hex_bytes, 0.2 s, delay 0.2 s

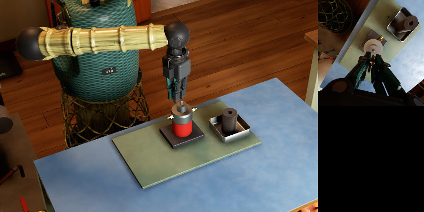R 23 1097 1419, 0 100 1, 72 1 -70, 13. Camera 2171, -2 63 78, 100 3 0

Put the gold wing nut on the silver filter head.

8238098368017FB7EAFED
